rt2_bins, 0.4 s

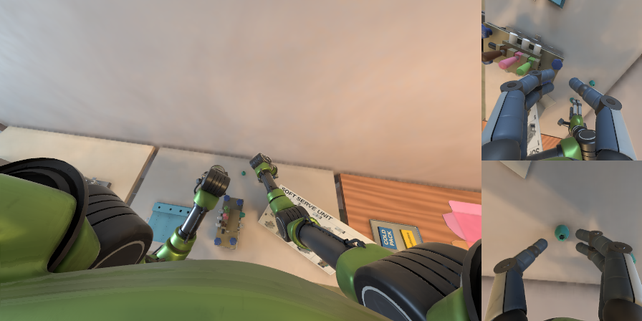R 531 -81 44, 0 0 -100, -22 98 0, 43, tips 0 -31 146, 12 29 146, -12 29 146. L 353 148 270, 1 0 -100, 94 34 0, 22, tips 0 20 146, 12 -19 146, -12 -19 147. Base. Camera 99 12 975, 50 8 -86, 16 -99 0

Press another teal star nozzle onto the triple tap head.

0 128 128 109 128 128 123 168 128 128 128 128 128 128 128 128 128 128 128 128 128 128 128 210 128 128 128 128 128 128 128 128 128 128 128 128
